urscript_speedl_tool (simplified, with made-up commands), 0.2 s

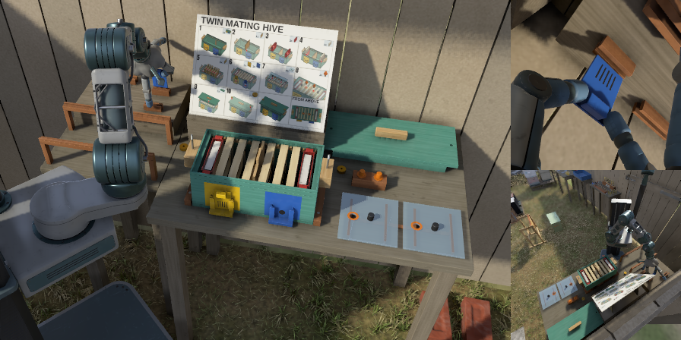R -296 1061 1508, 12 81 58, -98 0 21, 29, tips 0 -24 157, 107 0 151, 0 25 158, -107 0 151. Base. Camera 1223, 1 70 71, 100 -2 0

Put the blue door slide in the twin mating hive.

speedl(in_tool([-0.004, 0.001, -0.006, 0.00, 0.00, 0.00]), a=5)
rq_move(232)
set_thumb([0.000, 0.000, 0.000])
set_index([0.009, 0.000, -0.005])
set_middle([0.000, 0.000, 0.000])
set_ring([0.025, 0.000, 0.014])
set_base([0.000, 0.000, 0.00])
